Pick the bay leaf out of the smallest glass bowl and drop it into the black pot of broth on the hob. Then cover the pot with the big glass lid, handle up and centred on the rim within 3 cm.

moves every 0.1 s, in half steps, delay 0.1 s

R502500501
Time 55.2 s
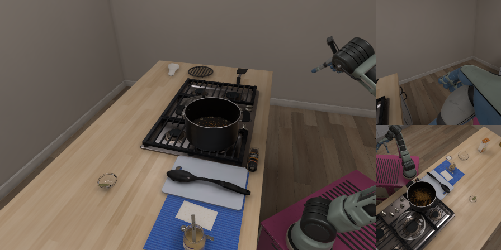C536 R625599476466567565587497549081t513490603i518589604m503590605r489590602l476588586e679629368

Rm500499500
Ri498500500m500484499r500491501l500498501
Ri496500500m500463488r500464495l502480506
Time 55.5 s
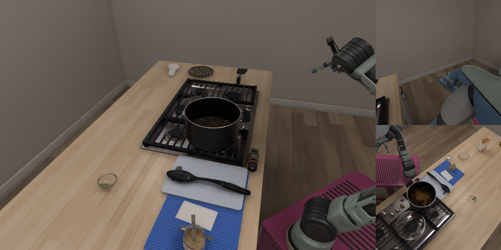C536 R625600476466567565587497548081t513490603i518589604m503589605r489590602l476588586e679629368

Ri496500500m501452468r502446473l505455497
Ri497500500m502463463r502455456l506448474
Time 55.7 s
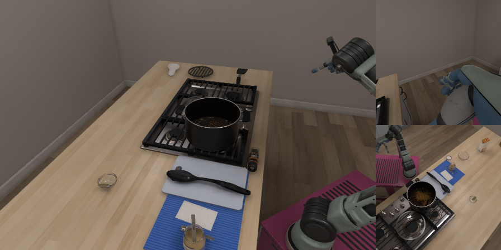C536 R625600476466567565587497548074t513490603i515589604m503563600r489567602l477577590e679629368

Rm502483472l504466460
Rr501496480l502488467
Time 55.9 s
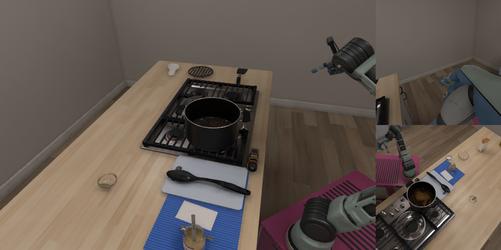C536 R625600476466567565587497548062t513490603i514589604m504541578r491537579l480544584e679629368

Rm500499494l500499487
Rt500501500m500500496r500501495l500501495
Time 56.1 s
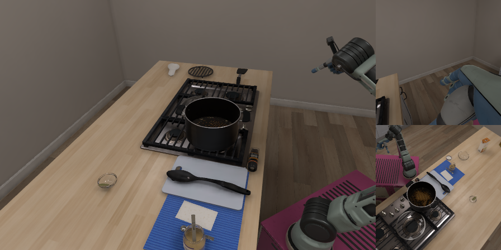C536 R625599476466567565587497548061t513489603i513589604m505537567r491533560l482532555e679629368

R488500496500498500500t500504501i500497501
R468504490498496499500t500512503i500488503m500500497r500500497l501500497
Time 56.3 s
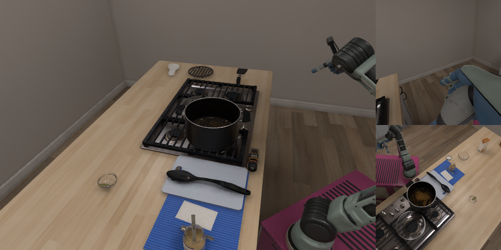C536 R625599476466567565587497549060t513490603i513589604m505537563r492533557l482532551e679629368

R445510484498492499500t500502501i500498501m500500499r500500499l501500500
R429512480498490499500i499500500
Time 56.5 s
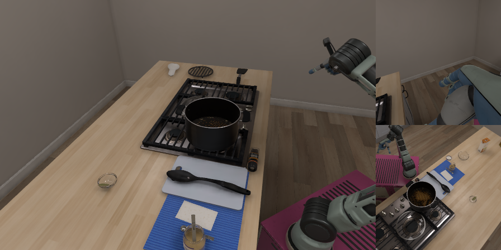C536 R620600474465568564586497550051t513496605i513582606m505537562r492534555l482533550e678628368

R417516476497488498500t500497499i500503499m500500501
R408518475497486498500e475484512
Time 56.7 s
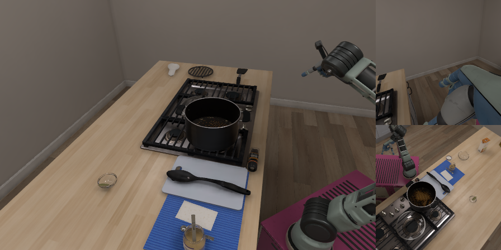C536 R614601473463568563585497553053t513495605i513584605m505537562r492534555l483533550e677627369

R405516476498486496500t500504501i500497501
R402518476498484496500t500514502i500487502m500500498r500500498l500500498
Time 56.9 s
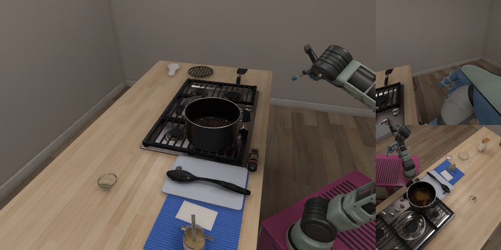C536 R601604469460570560581497558054t513494604i513584605m505537562r492534555l483533550e675626371

R404518477497484498500t500505501i500495501m500500499r500501500l500500499
R403518479497484498500t500516501i500484501m500500498r500500499l500500499
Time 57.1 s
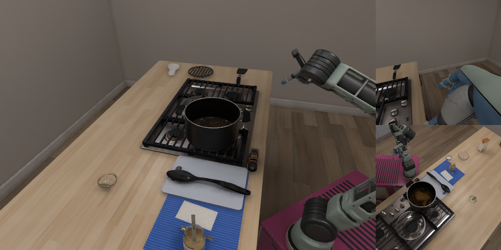C536 R590606466458571556577496563043t513501606i513577607m505537562r492534555l482533549e672624373

R403520479498482496500t500495499i500505499m500500501r500500501l500500501e464482521
R403520479498480496500t500507500i500493500m500500499r500500499l500500499e462482520
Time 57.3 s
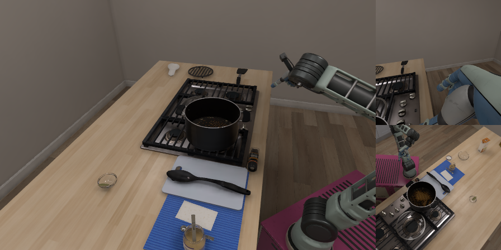C536 R582608464456572554575496566040t513503606i513575607m505537561r492534555l482533549e668622376

R403520482498480499500t500493498i500507498m500500501r500500501l500500501
R405520483498480499500t500497498i500503498m500500501
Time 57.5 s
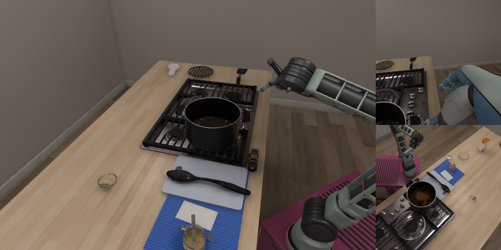C536 R568611461453573549568495573037t513505606i513573607m505537561r492534555l482533549e664620378

R403520482498480496500t500497499i500503499
R402520483499480497500t500504500i500495500
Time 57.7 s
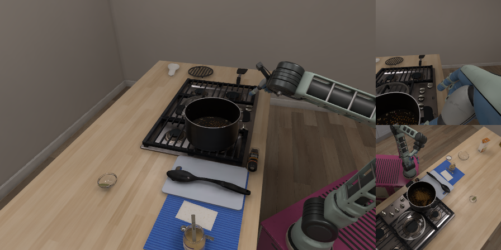C536 R557613459450574545563495578041t513502605i513576605m505537562r492534555l482533550e660618382

R402522483499478497500t501516500i501483500m500500498r500500498l500500498
R404524485499478497500t500505500i500495500m500500499r500500499l501500500
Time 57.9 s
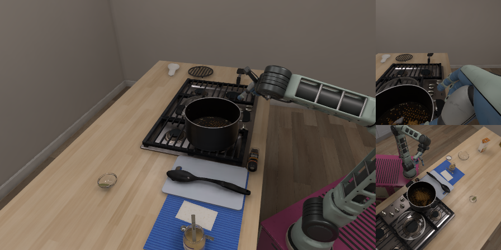C536 R546616457448575541556494582038t513504605i513573606m505537562r492534556l482533550e654616385

R404524487501476496500t501514499i501488499m500500498r500500498l500500499e448488520
R405524486501476496500t499498500i499503500m500500501r500500501l500500501e447490517
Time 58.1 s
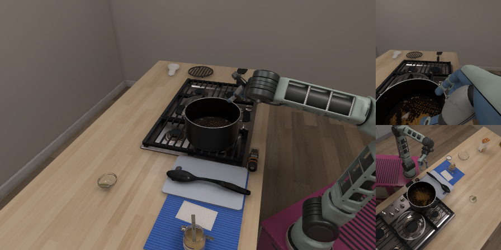C536 R538618456446575537551494586026t513512605i513565606m505537561r492534554l482533549e649615388

R405524486501476496500t499496500i499505500
R404526487501474496500t499497500i499504500m500500502
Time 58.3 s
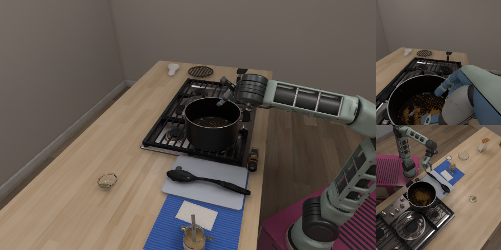C536 R524622453444577531541492591023t513514605i513564606m505537561r492534554l482533549e643613390

R406528488501472496500t500498500i500502500
R406530488502472497500t500501500
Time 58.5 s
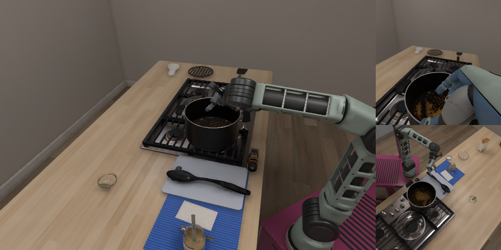C536 R513625452443578526531491595029t512511605i512568606m505537562r492534555l482533550e636613393

R404532487502472497500i500499500
R404532487502472497500t500502500i500499500
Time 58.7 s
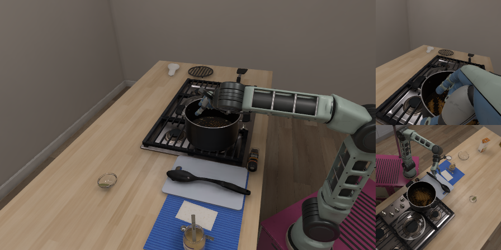C536 R505628451442579522524491597029t512511605i513568606m505537563r492534555l482533550e630612395

R407534487502470497500t500504499i500497499
R409536488502470494500t501513498i501488498m500500498r500500499l500500499
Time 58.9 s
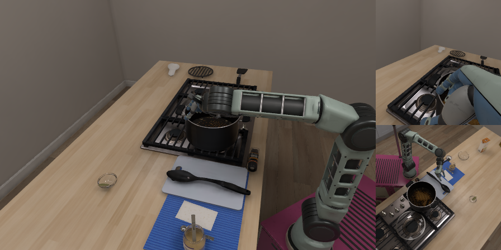C536 R492633449441580515510489599027t512512605i513567606m505537563r492534555l482533550e623612397

R409536488503470495500t500503500i500497500m500500499r500500501l501500500
R410538486505468493500t501512498i501488498m500500498r500500499l500500499
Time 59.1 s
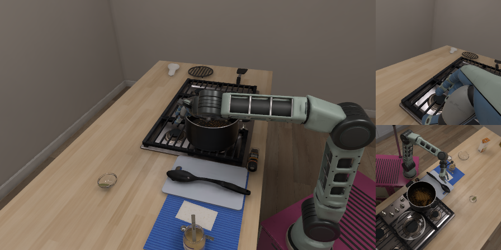C536 R481637447442581509498488599018t513518604i513561604m505537562r492534555l482533550e616613399

R410540486505466493500t500497501i500502501m500500501r500500501l500500501
R410544486505466493500t500498500i500501500
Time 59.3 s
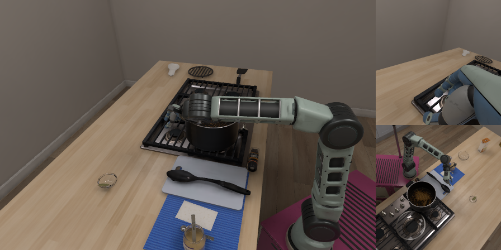C536 R471642445444583503486487598013t513521604i513558604m505537561r492534555l482533549e608614401

R411546485505468493500t499496501i499504501
R413546481505466493500
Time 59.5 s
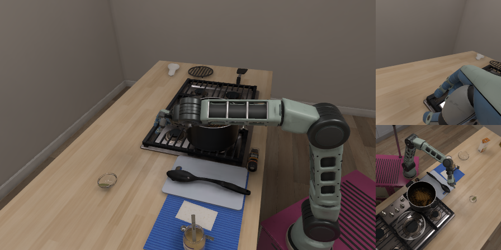C536 R463646444445584499476486596016t513520604i513560605m505536562r492534555l482533550e601615403

R414548480505466493500
R416550481506466492500
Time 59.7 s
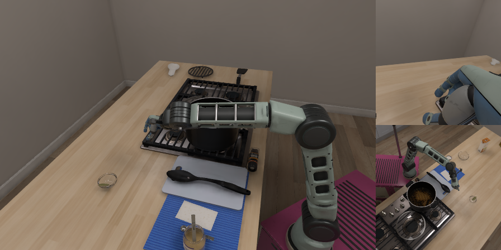C536 R451653441449586492461485591018t512518604i513561605m505537562r492534556l482533550e593617406

R415552478506466492500
R418554478506466492500
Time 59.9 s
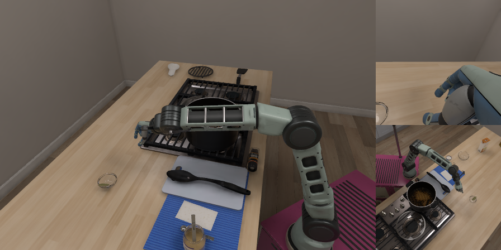C536 R441659439454588488449485584018t512518605i513561605m505537562r492534556l482533550e585620409

R422554475506466492500e427544556
R422556473506466492500e425554567
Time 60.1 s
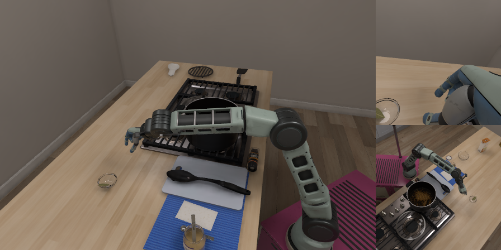C536 R432665436459590484438485577018t512518605i513561605m505537562r492534556l482533550e576625413

R427556476504468491500e425560563
R433552473506470492500e428560548
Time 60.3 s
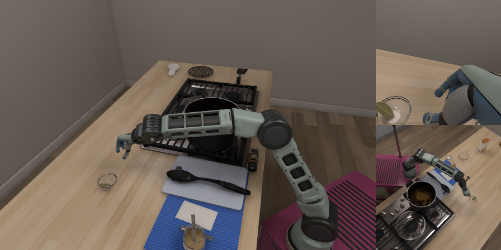C536 R424672433464592481428486568018t512518605i513561605m505537562r492534556l482533550e568630420

R447540478505476493500e442552531
R464528482503482495500
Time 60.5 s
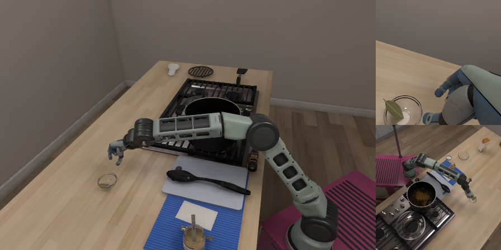C536 R417678431470593480421487559018t512518605i513561605m505537562r492534556l482533550e560637426

R481516489501488498500
R493506495
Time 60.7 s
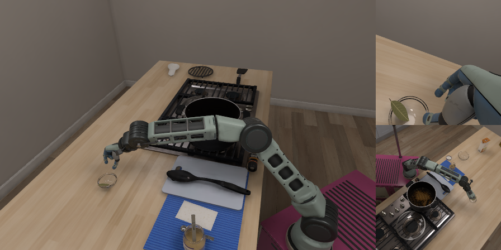C536 R414680429472594479418488555018t512518605i513561605m505537562r492534556l482533550e555642428

hold
hold
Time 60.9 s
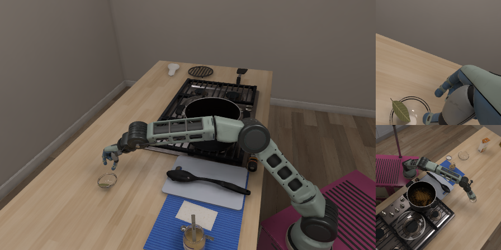C536 R413681429473594478416488553018t512518605i513561605m505537562r492534556l482533550e554643429

R503496499
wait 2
R504492498
hold
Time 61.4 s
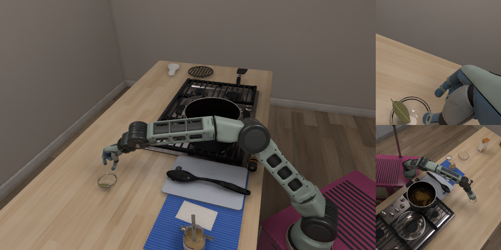C536 R413681429473594478416488554018t512518605i513561605m505537562r492534556l482533550e554643429

hold
hold
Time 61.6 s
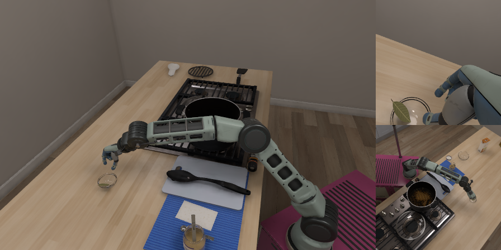C536 R413680429473594478416488554018t512518605i513561605m505537562r492534556l482533550e554643428

R498512492
R493528483
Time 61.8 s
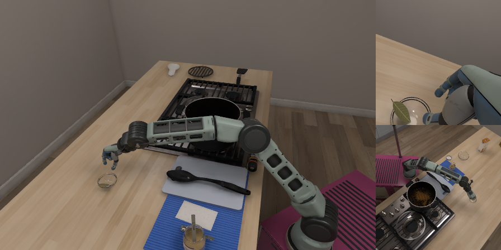C536 R413681429473594478416488554018t512518605i513561605m505537562r492534556l482533550e554643428

R487544474
R483554471
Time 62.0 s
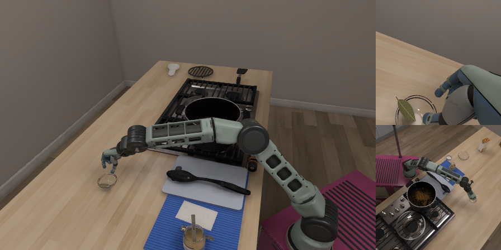C536 R411685426473594478416488554018t512518605i513561605m505537562r492534556l482533550e553644428

R487556476
R493552485
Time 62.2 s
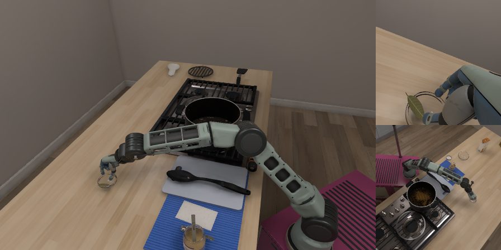C536 R409692423473594478416488554018t512518605i513561605m505537562r492534556l482533550e550645427

R496540492
R499528494
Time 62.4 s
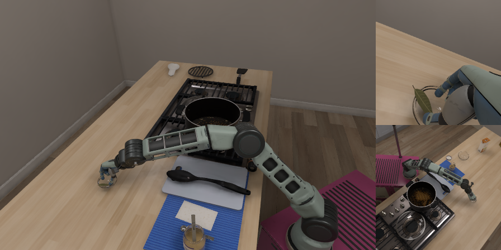C536 R408698422473594478416488554018t512518605i513561605m505537562r492534556l482533550e549646426

R499510497
R501500498t500499500
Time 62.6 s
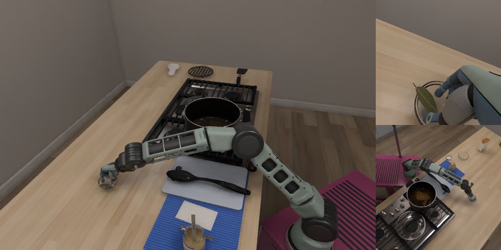C536 R408700422473594478416488554017t512519604i513561605m505537562r492534556l482533550e548647426

Rt500497500
Rt500503500i500496500
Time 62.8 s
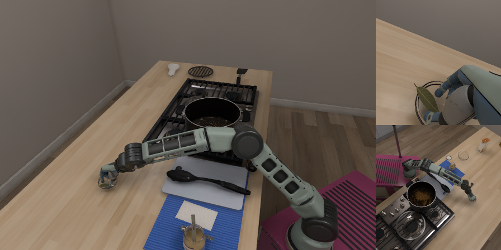C536 R408700422473594478416488554016t512520604i513561605m505537562r492534556l482533550e548647426

hold
Ri500495500
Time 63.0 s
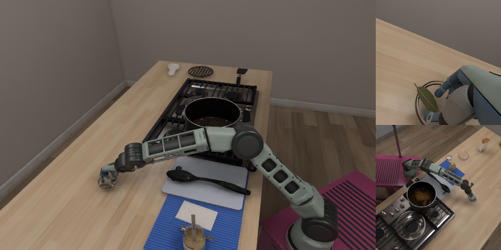C536 R408700422473594478416488554014t512521604i513559605m505537562r492534556l482533550e548647426

Rt500503500i500495500
Rt500503500i500495500
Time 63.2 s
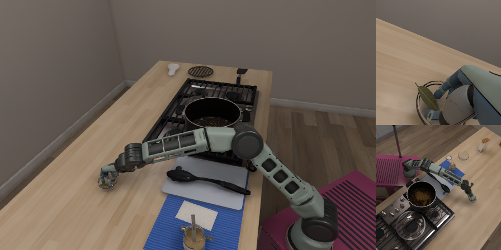C536 R408700422473594478416488554011t512523604i513557605m505537562r492534556l482533550e548647426

Rt500503500i500495500
Rt500503500i500495500
